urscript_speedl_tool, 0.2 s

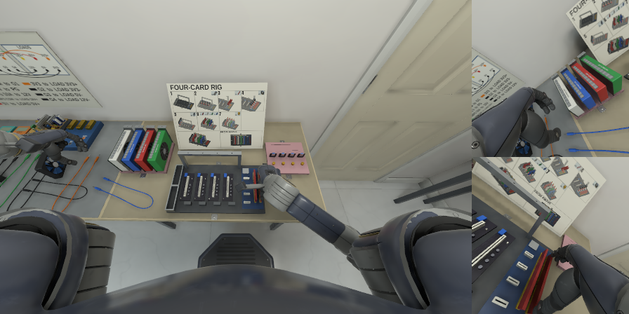R 103 588 253, -1 100 1, 4 -1 100, 96, tips 14 -12 123, 20 105 124, 4 102 126, -12 107 122, -28 104 102. L -530 439 290, 0 100 0, 0 0 -100, 37, tips 15 -21 124, 24 -73 125, 7 -73 125, -10 -40 66, -22 -39 60. Base. Head 0 57. Camera 647, 0 84 54, 100 0 0

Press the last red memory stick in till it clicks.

speedl(in_tool([0.000, 0.002, -0.036, 0.00, 0.00, 0.00]), a=5) # right
rq_move(32) # right
set_thumb([-0.001, -0.039, -0.008]) # right
set_index([0.004, 0.020, -0.008]) # right
set_middle([0.000, 0.007, -0.001]) # right
set_ring([0.000, 0.000, 0.000]) # right
set_little([0.000, 0.000, 0.000]) # right
speedl(in_tool([0.000, 0.000, 0.000, 0.00, 0.00, 0.00]), a=5) # left
rq_move(157) # left
set_thumb([0.000, 0.000, 0.000]) # left
set_index([0.000, 0.000, 0.000]) # left
set_middle([0.000, 0.000, 0.000]) # left
set_ring([0.000, 0.000, 0.000]) # left
set_little([0.000, 0.000, 0.000]) # left
set_base([0.000, 0.000, 0.00])
set_head([0.00, 0.00])
